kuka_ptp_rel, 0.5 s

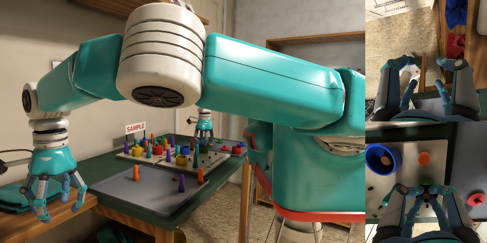R joints 62 117 -83 130 -85 60 10, 274 -487 57, 0 0 -100, -96 -28 0, 17, tips 0 -15 122, 15 0 121, 0 15 121, -15 0 121. L joints 100 48 -100 71 -69 76 45, 575 244 112, 0 0 -100, 99 13 0, 60, tips 0 37 123, 37 0 123, 0 -37 123, -37 0 123. Torso joints 377. Base. Camera 289 676 363, 8 -98 -16, -100 -8 1

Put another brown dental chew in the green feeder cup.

R: PTP_REL {A1 0.32, A2 0.28, A3 0.41, A4 -0.14, A5 0.70, A6 0.63, A7 -0.44}
R: GRIP(50.3)
R: SET_thumb({thumb_x 0.0, thumb_y -11.5, thumb_z 1.8})
R: SET_index({index_x 12.1, index_y 0.0, index_z 1.2})
R: SET_middle({middle_x 0.0, middle_y 11.8, middle_z 2.0})
R: SET_ring({ring_x -12.4, ring_y 0.0, ring_z 2.1})
L: PTP_REL {A1 -0.01, A2 -0.13, A3 0.01, A4 -0.19, A5 0.02, A6 0.06, A7 -0.06}
L: GRIP(60.0)
